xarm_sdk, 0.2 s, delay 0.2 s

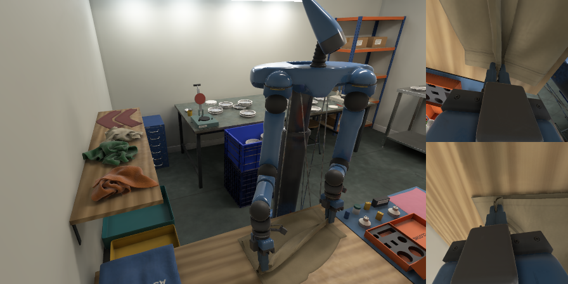R 649 -394 848, 35 5 -94, -90 -27 -35, 4. L 423 -10 839, 14 4 -99, -95 -28 -14, 9. Base. Camera 1238 -614 1676, -90 5 -44, 6 100 -2
right.set_servo_cartesian([648.9, -394.5, 847.9, -159.5, -3.0, -74.4])
right.set_gripper_position(35)
left.set_servo_cartesian([423.1, -10.3, 838.6, -171.7, -0.2, -73.3])
left.set_gripper_position(83)
base.move(0.0, 0.0, 0.0)

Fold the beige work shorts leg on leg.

right.set_servo_cartesian([651.7, -394.0, 839.4, -159.7, -2.9, -74.4])
right.set_gripper_position(9)
left.set_servo_cartesian([424.2, -9.7, 836.1, -171.7, 0.0, -73.4])
left.set_gripper_position(45)
base.move(0.1, 0.1, 0.0)
